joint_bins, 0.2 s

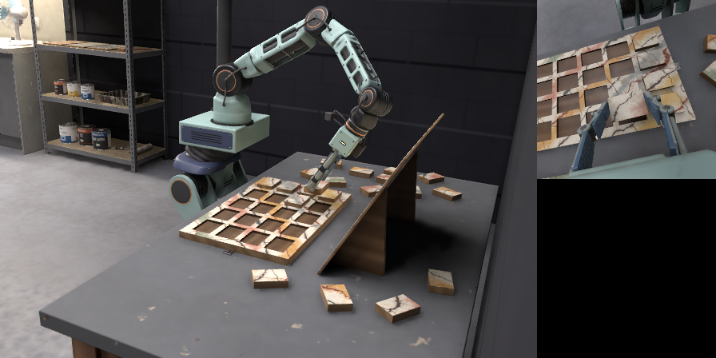R joints -3 54 -39 83 16 79 -38, 426 -215 101, -50 0 -87, 0 100 0, 74. Torso joints 368. Base. Camera 873 -1581 599, -38 86 -33, 91 42 4

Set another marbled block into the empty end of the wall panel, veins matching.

130 128 128 128 127 127 126 127 128 128 128 128
